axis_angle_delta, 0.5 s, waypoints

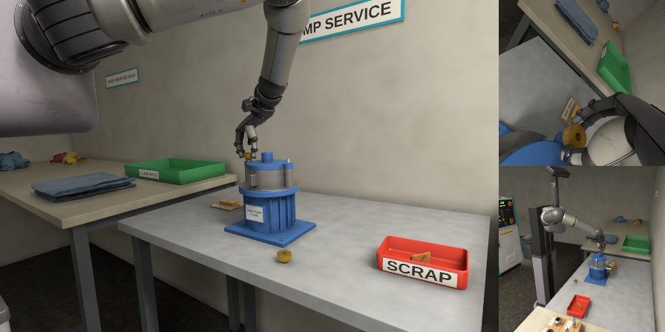R 485 -78 202, 0 0 -100, 18 98 0, 27, tips 10 18 105, 20 57 105, 6 58 105, -8 36 46. Base. Camera -114 -596 292, 75 64 -15, 64 -76 -5

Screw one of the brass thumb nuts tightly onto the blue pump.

position: 0.1 0.0 0.0; rotation: 0.00 0.00 1.00 67.4; gripper: 3.7; thumb: 0.1 -0.4 0.0; index: 0.0 0.6 0.0; middle: 0.0 0.6 0.0; ring: 0.0 -0.2 0.8
base: 0.0 0.0 0.0
